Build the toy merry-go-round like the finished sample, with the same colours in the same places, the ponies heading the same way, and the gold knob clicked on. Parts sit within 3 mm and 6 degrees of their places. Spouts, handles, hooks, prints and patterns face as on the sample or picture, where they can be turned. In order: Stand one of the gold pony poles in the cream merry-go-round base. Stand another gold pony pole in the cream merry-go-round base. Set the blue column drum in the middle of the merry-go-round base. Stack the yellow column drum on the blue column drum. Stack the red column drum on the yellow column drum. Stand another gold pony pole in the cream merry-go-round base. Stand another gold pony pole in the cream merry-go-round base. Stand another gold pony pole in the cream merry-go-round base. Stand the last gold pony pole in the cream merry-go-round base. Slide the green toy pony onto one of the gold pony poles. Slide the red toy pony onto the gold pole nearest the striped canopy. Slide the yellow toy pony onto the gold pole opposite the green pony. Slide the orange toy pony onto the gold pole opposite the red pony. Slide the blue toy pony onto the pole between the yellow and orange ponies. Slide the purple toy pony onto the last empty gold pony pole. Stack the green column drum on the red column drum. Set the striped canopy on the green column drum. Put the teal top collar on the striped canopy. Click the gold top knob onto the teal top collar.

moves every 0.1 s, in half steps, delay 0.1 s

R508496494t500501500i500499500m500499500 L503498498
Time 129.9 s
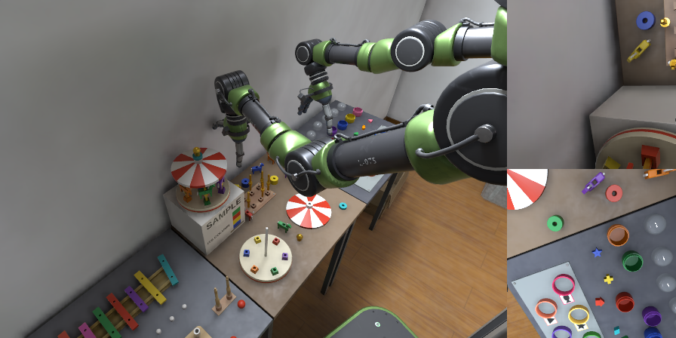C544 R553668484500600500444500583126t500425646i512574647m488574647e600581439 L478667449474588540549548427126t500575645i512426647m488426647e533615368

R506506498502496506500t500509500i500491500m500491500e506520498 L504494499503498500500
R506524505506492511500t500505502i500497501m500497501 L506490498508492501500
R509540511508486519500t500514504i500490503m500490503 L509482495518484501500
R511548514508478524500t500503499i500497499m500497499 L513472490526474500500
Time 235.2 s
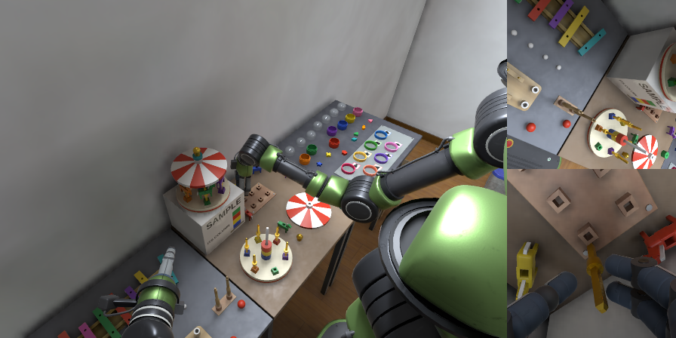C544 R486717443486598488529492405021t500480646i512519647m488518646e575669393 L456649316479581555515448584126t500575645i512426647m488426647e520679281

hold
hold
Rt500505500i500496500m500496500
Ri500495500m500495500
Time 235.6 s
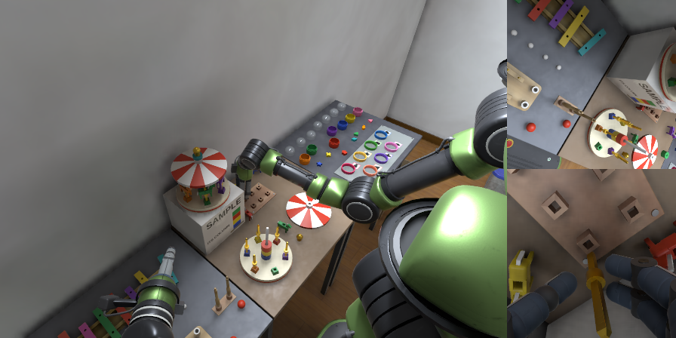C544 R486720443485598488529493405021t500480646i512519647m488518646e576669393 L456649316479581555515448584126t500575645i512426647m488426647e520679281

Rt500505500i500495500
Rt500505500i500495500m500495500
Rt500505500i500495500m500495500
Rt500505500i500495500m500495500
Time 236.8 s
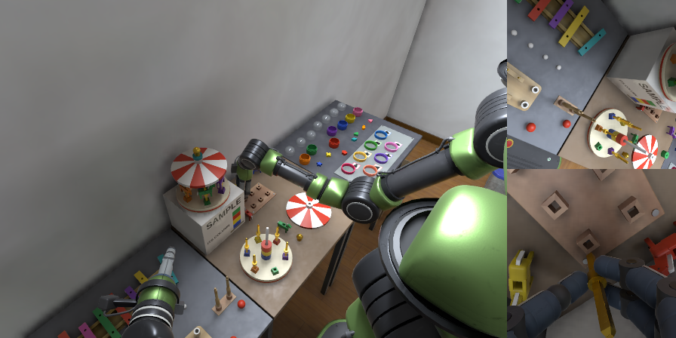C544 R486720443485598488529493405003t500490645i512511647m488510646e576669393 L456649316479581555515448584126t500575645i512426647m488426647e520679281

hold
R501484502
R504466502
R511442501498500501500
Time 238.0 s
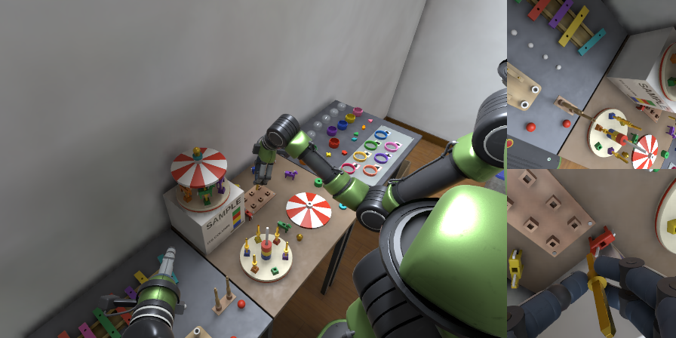C544 R506692433475594477525484405003t500490645i512511647m488509646e589676388 L457649316479581555515448584126t500575645i512426647m488426647e520679281

R558452359481514505500
R545476346486516501500
R539496338492518496500
R538518337500520490500
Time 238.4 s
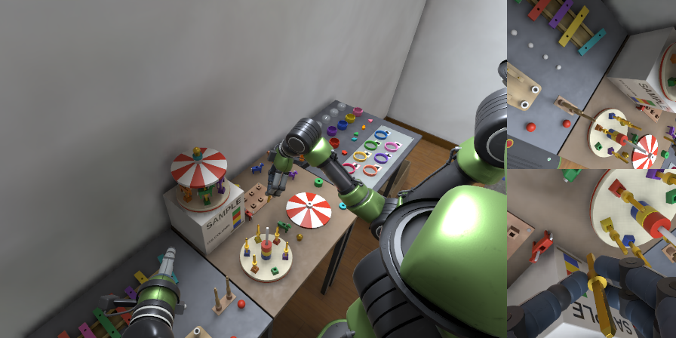C544 R514687410471592473517477404003t500490645i512511647m488509646e598680379 L456649316479581555515448584126t500575645i512426647m488426647e520679281

R540536340505522484500
R539556348514524479500
R533574360519524475500
R514588378520520477500
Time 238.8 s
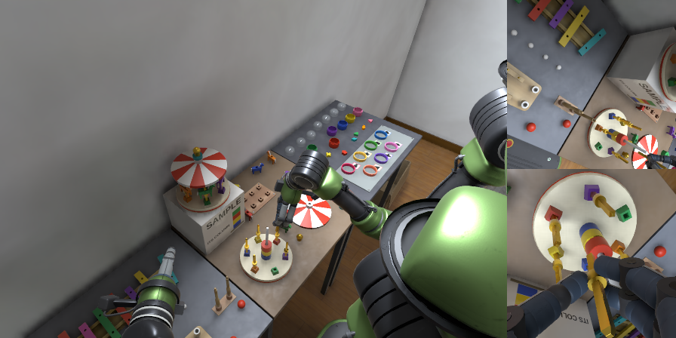C544 R519693389476595479505480402003t500490645i512511647m488509646e604682372 L457649316479581554515448584126t500575645i512426647m488426647e520679281

R494592398517516482500
R481584426
R476568453
R483544475
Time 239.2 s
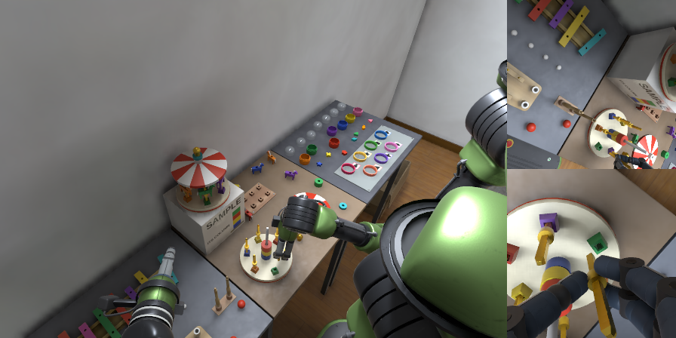C544 R518707373484598490495489401003t500490645i512511647m488509646e606683368 L456649316479581554515448584126t500575645i512426647m488426647e520679281

R491522489500500500500
hold
hold
hold
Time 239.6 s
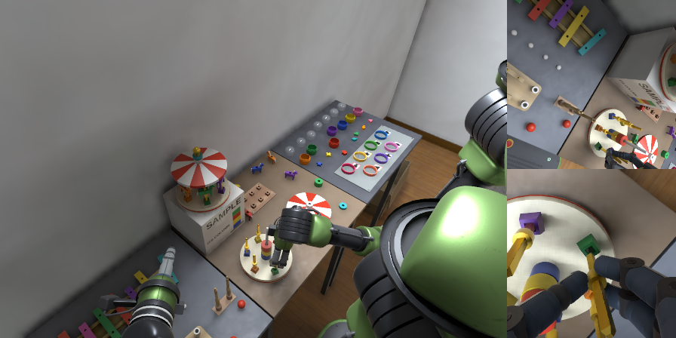C544 R516711371485598490495489401003t500490645i512511647m488509646e605682367 L456649316479581555515448584126t500575645i512426647m488426647e520679281

R502504499499502498500
R500510497
R502516499500504497500
R502518499
R503520500
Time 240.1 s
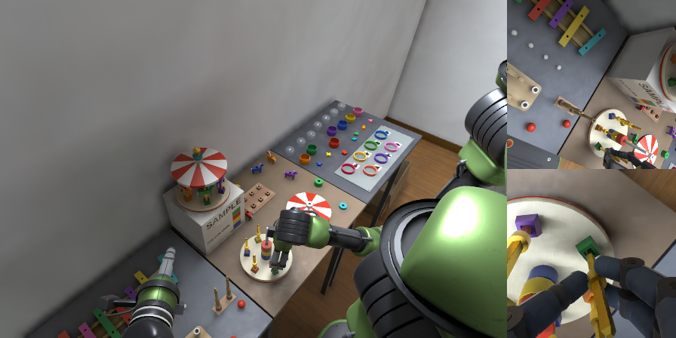C544 R516713371486598490493489401003t500490645i512511647m488509646e605682367 L456649316479581555515448584126t500575645i512426647m488426647e520679281

R503520500
R503520500
R503520500
Rt500506498i500492497
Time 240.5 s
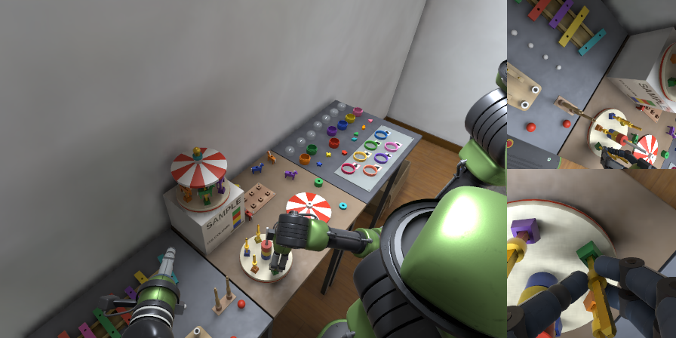C544 R516716371486599490492489401003t500490645i512511647m488509646e605682367 L456649316479581555515448584126t500575645i512426647m488426647e520679281

hold
R502504499
hold
hold
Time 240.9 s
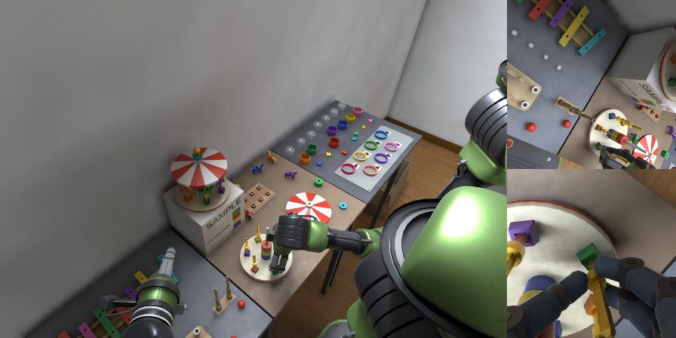C544 R516717371486599490493489401003t500490645i512510646m488509646e606683367 L457649316479581555515448584126t500575645i512426647m488426647e520679281

R503504500
Rt500505498i500495498m500496498
Rt500502499i500498499m500499499
Rt500499500i500501500m500501500
Rt500498500i500502500m500502500
Rt500496500i500503500m500503500
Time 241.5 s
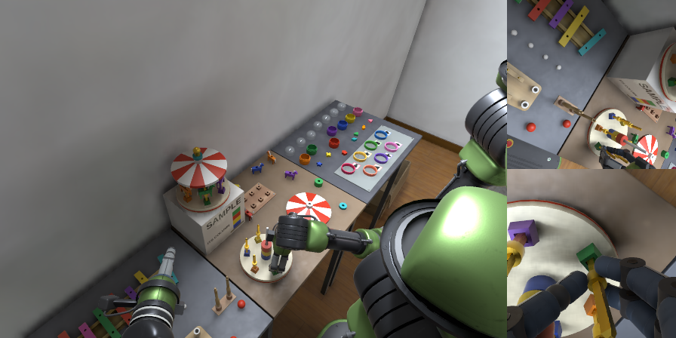C544 R516717371486599490493489401005t500489645i512511646m488510646e606683367 L456649316479581555515448584126t500575645i512426647m488426647e520679281

Rt500496500i500504500m500505500
Rt500493500i500507500m500508500
hold
Ri500504500
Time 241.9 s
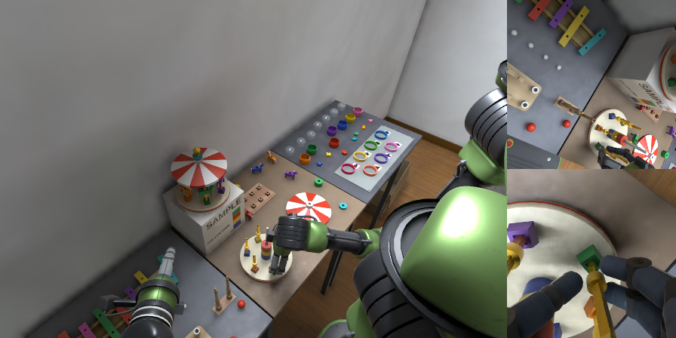C544 R516718371486599490493489401016t500483645i512516646m488516646e606683367 L456649316479581555515448584126t500575645i512426647m488426647e520679281

Ri500501500m500501500
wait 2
R501470502
R501440502500500503500
R503402500505502509500
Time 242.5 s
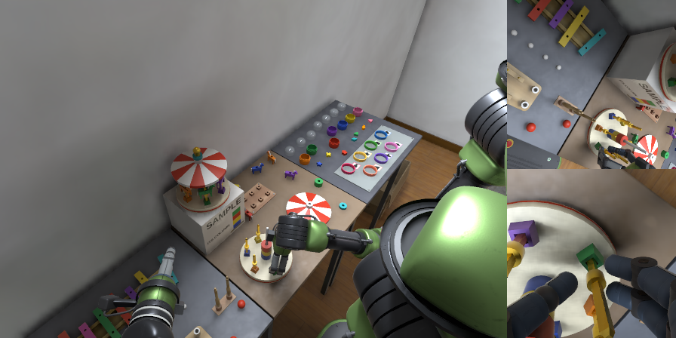C544 R516716371486599490492489401021t500481645i512519646m488518646e606683367 L456649316479581555515448584126t500575645i512426647m488426647e520679281

R507382502512504519500
R515382513525508539500
R526396530536514556500
R540424552544518570500
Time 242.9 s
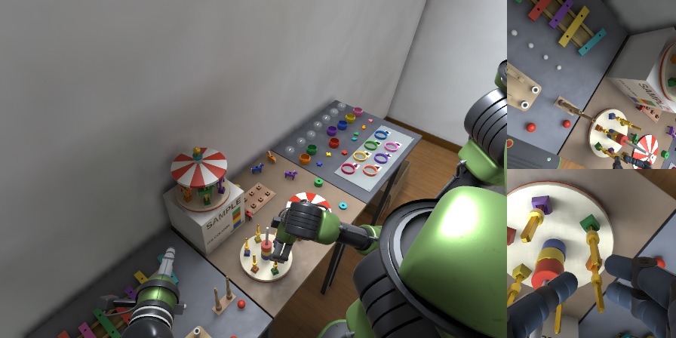C544 R516699372473596499491496401021t500481645i512519646m488518646e605682367 L456649316479581555515448584126t500575645i512426647m488426647e520679281

R549448573547520580500
R558476597547522583500
R561500612541522582500
R560522620531524572500
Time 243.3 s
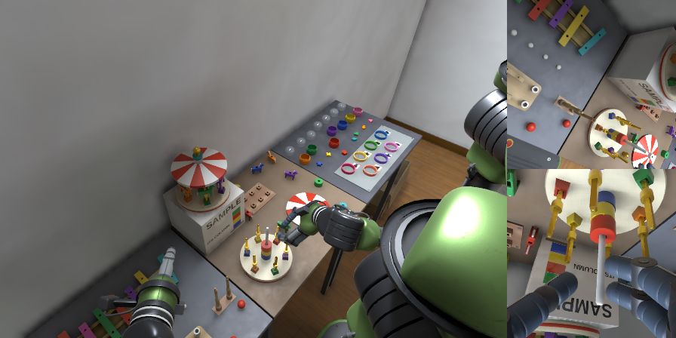C544 R523691385439575525477514404021t500481645i512519646m488518646e627684370 L457649316479581555515448584126t500575645i512426647m488426647e520679281

R554542622517524558500
R537552603497526532500
R517556581480526503500
R494558558462528474500
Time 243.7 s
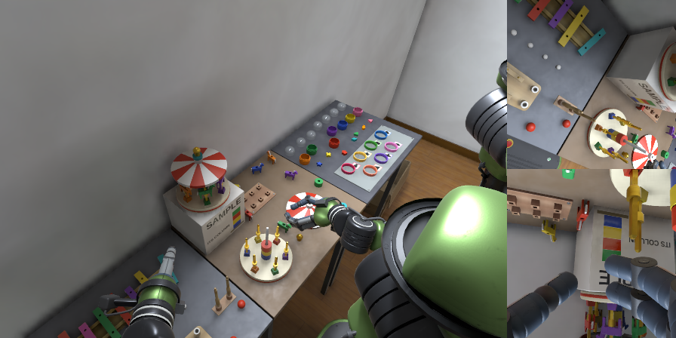C544 R530696403425553540460512409021t500481645i512519646m488518646e649679372 L457649317479581555515448584126t500575645i512426647m488426647e520679281

R477560543451528450500
R470564533447526438500
R471568528447522432500
R479560522455518442500
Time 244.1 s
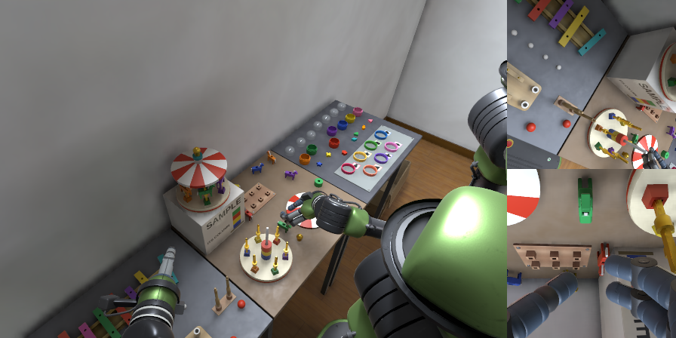C544 R527707410447578533448502414021t500481645i512519646m488518646e635683368 L456649316479581554515448584126t500575645i512426647m488426647e520679281

R487550515466512453500
R493530508480508470500
R498516504
R501504502495502494500
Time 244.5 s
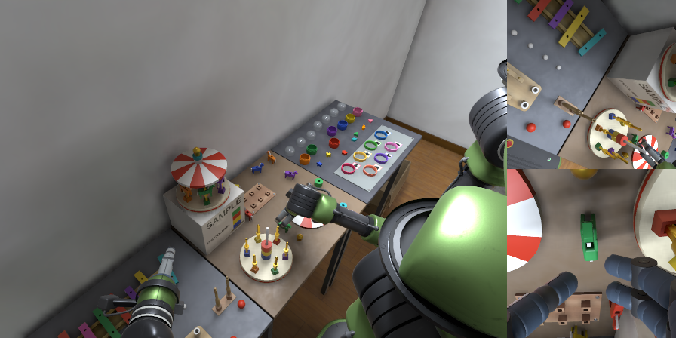C544 R525715412471593520443500418021t500481645i512519646m488518646e613683370 L456649316479581554515448584126t500575645i512426647m488426647e520679281

R503502500
hold
hold
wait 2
R501500502
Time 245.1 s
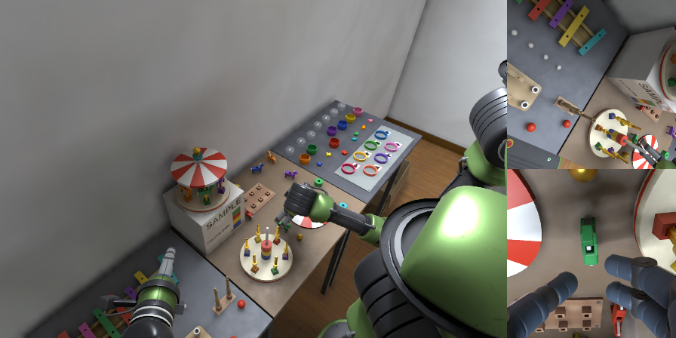C544 R525716412472594520442500418021t500481645i512519646m488518646e613683370 L456649316479581555515448584126t500575645i512426647m488426647e520679281

hold
hold
R503500500
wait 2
R504514499500502500500
R504530499
R504544499
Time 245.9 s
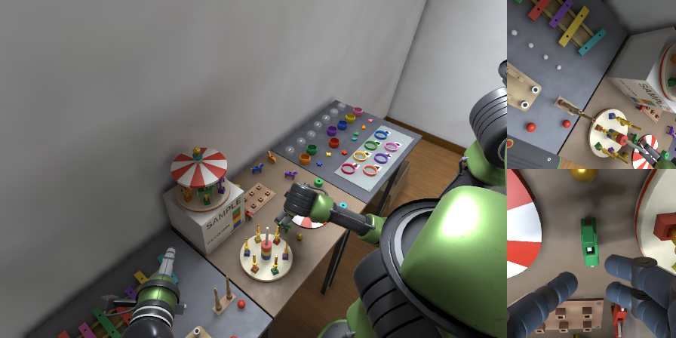C544 R525717413472594520442500419021t500481645i512519646m488518646e613683370 L456649316479581555515448584126t500575645i512426647m488426647e520679281

R503548498
R503544498
R502536499
R503524500
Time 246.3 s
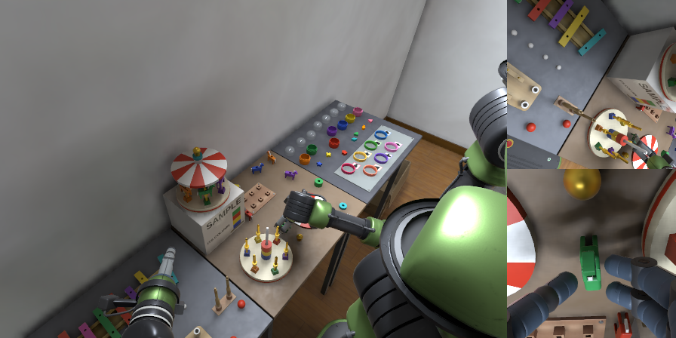C544 R525724412472594520442500419021t500481645i512519646m488518646e614684370 L456649316479581555515448584126t500575645i512426647m488426647e520679281

hold
R503504500
Rt500503500i500496500m500497500
Rt500504500m500496500
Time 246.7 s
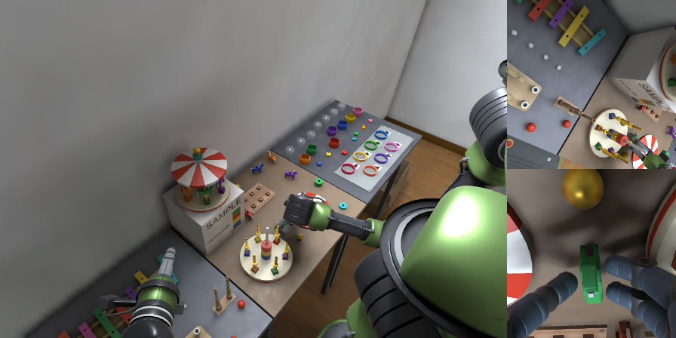C544 R525726412472594520442500419021t500481645i512518646m488518646e615684370 L456649316479581555515448584126t500575645i512426647m488426647e520679281

Ri500495500
Rt500504500i500495500m500496500
Rt500504500i500495500m500496500
Rt500499500i500498500m500496500
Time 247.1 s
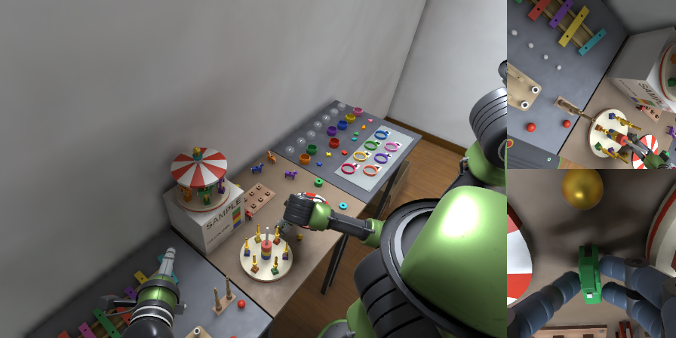C544 R525726412472594520442500419013t500484645i512514647m488514646e615684370 L456649316479581555515448584126t500575645i512426647m488426647e520679281

Rt500502499i500498499m500499499
Rt500507497i500495498m500496498
Rt500513495i500491497m500493497
Rt500513495i500491496m500492497
